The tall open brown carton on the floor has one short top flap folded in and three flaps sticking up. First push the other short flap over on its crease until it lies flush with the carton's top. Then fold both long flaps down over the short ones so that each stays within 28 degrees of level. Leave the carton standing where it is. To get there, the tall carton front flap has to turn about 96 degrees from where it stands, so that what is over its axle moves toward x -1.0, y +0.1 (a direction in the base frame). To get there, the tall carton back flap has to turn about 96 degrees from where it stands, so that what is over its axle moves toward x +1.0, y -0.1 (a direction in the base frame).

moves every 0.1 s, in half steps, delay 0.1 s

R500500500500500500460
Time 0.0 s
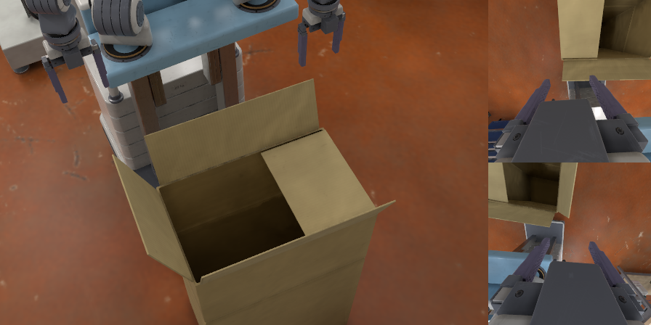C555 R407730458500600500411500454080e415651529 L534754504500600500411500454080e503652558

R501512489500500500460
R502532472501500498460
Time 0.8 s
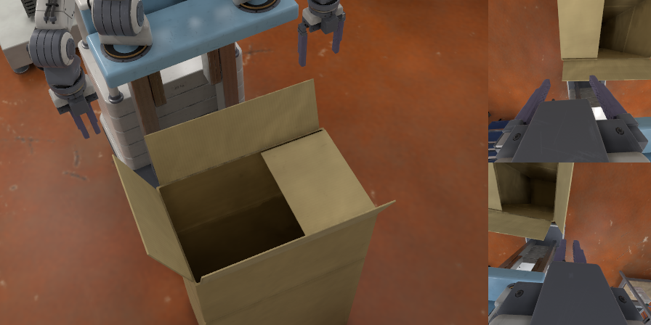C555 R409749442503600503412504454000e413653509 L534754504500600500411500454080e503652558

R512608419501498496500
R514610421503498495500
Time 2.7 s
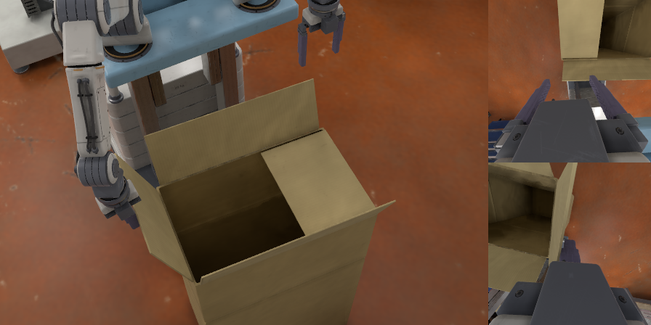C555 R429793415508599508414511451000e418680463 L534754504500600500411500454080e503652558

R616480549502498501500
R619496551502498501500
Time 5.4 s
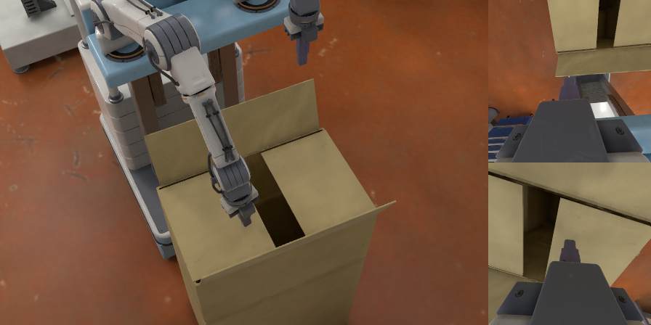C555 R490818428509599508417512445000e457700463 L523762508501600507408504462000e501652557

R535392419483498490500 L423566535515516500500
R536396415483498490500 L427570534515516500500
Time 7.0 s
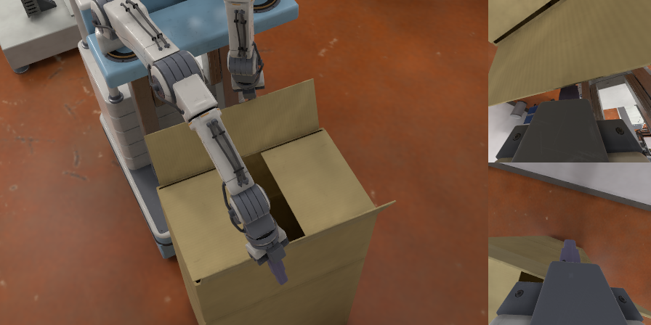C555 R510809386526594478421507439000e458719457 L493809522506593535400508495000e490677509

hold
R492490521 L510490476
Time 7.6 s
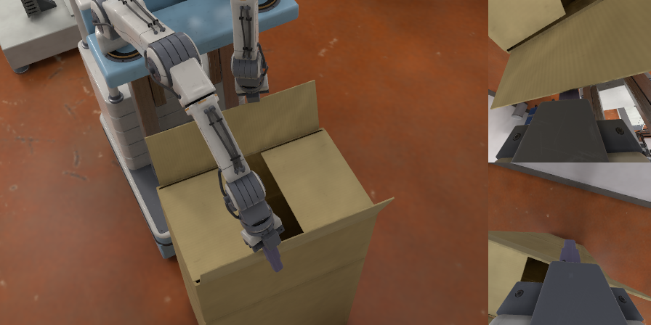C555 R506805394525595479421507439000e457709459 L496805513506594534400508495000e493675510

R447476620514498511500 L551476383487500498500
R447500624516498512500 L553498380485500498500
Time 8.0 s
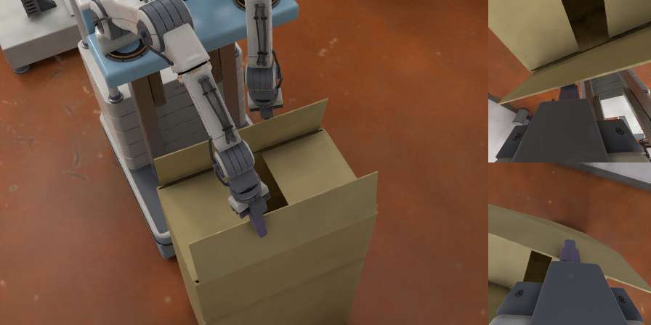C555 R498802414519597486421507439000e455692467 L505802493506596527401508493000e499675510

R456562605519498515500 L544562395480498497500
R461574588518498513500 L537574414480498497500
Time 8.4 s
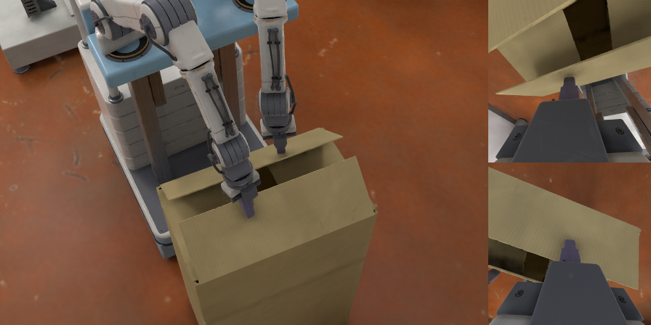C555 R490813432512599497421507439000e456690469 L512813476507598517401509491000e503684502

R486556531510500507500 L514554469491500498500
R492534517 L506532484
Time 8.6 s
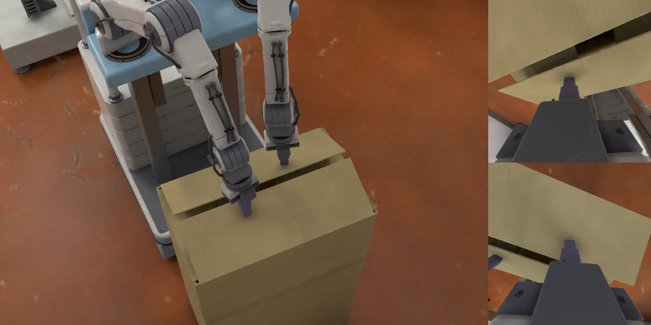C555 R489819435509600501421508439000e458694468 L514819472507599514401508491000e505690498

hold
hold
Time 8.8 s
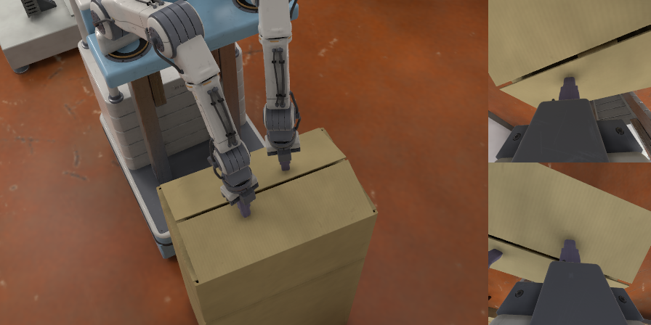C555 R488821437508600503421508439000e459696467 L514821471508599513401509491000e505693497

L500502500498500501500
hold
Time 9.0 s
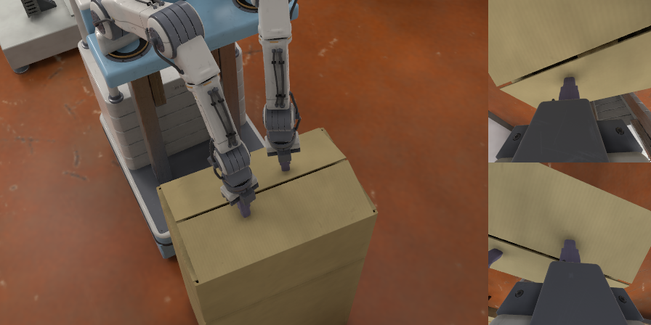C555 R488821437508600503421508439000e459696467 L514821471508599512401509491000e505693497

hold
hold
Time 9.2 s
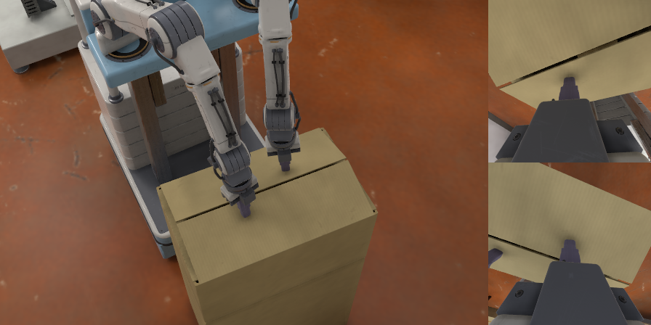C555 R488821437508600503421508439000e459697467 L514821471507599512401509491000e506693497

R493472504500500500540 L504470505500500500540
R483440507500500500540 L506440515500500500540
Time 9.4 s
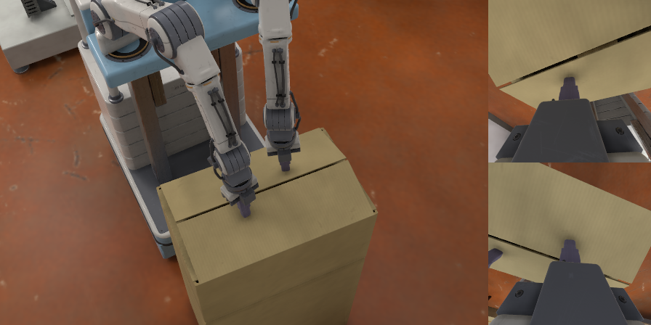C555 R488821437508600503421508439000e459697467 L514821471507599512401509491003e506693497

R466408512500500500540 L516410535500500500540
R449396517500500500540 L522398554500500500540
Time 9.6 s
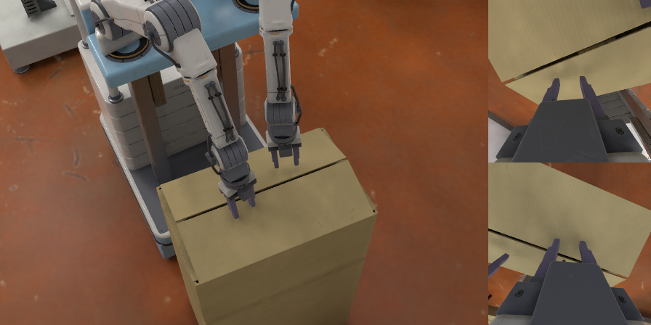C555 R487816438508600503421508439052e458693468 L515815472507599512401509491054e506690499

R431394522 L530396568
R422398527 L532398574
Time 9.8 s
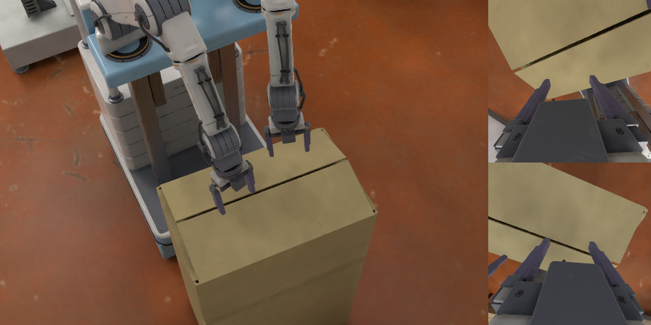C555 R482807439508600503421508439080e454686471 L517807477507599511401508491080e506682504

R428412525 L530410568
R444428521 L523426558
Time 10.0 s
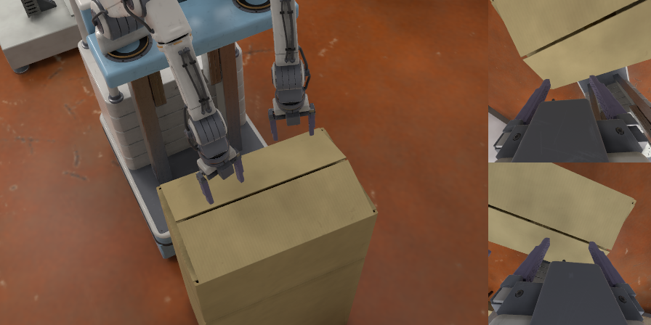C555 R475798441508600502421508439080e448677476 L520798483507599511401508491080e508674512

R464454513 L514454535
L507478517
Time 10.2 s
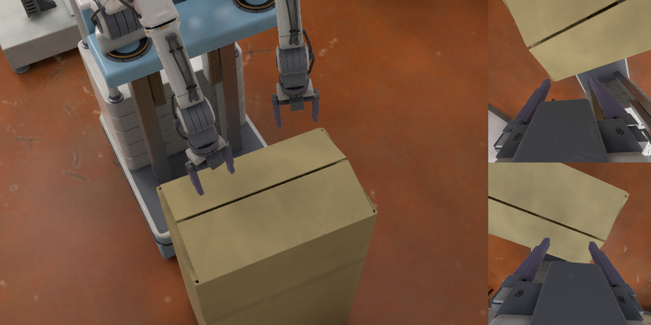C555 R471792443508600502421508439080e443672479 L522792488507599511401508491080e508668519

hold
hold
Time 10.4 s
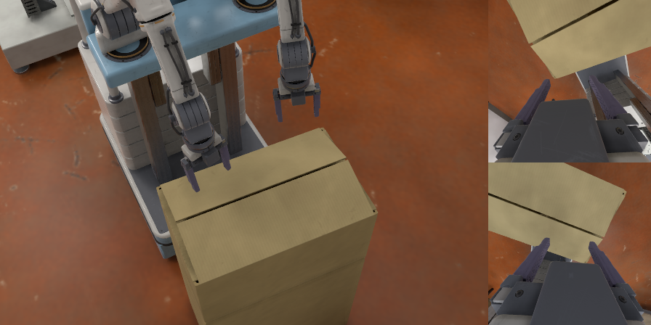C555 R469790443508600503421508439080e441670481 L522790489507599511401508491080e508666522

hold
hold
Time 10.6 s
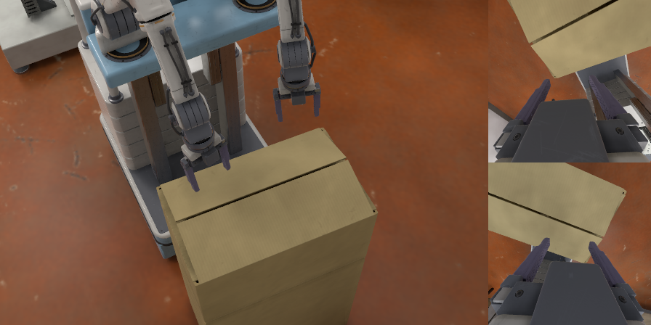C555 R469790443508600503421508439080e441670481 L522790489507599512401508491080e508666522

L500500500
hold
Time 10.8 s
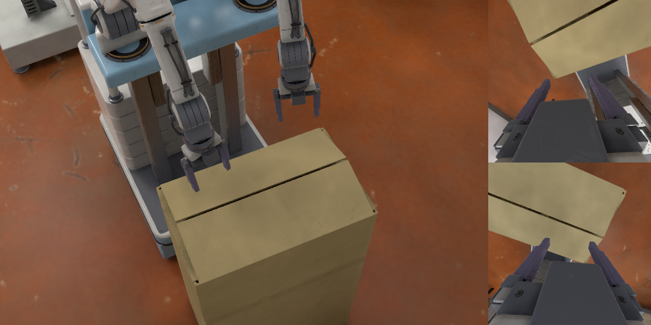C555 R469790443508600503421508439080e441670481 L522790489507599512401508491080e508666522

hold
hold
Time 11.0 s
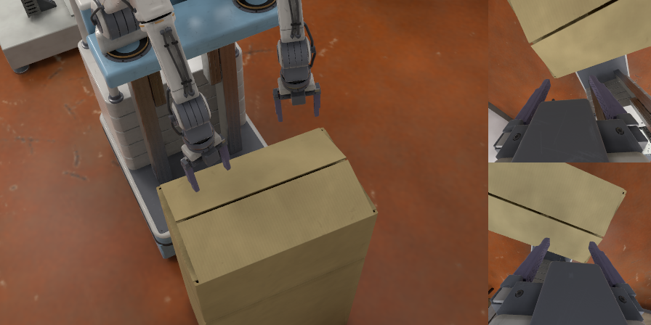C555 R469790443508600503421508439080e441670481 L522790489507599512401509491080e508666522

hold
hold
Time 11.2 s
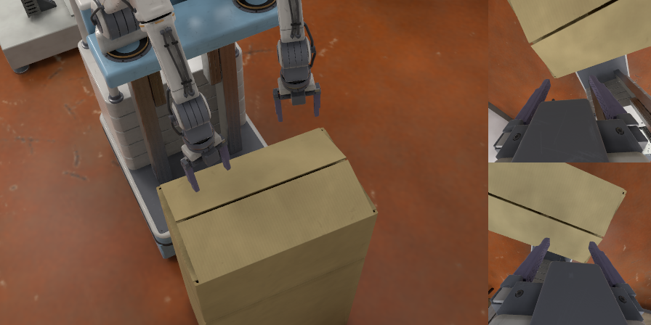C555 R469790443508600503421508439080e441670481 L522790489507599512401509491080e508666522

done
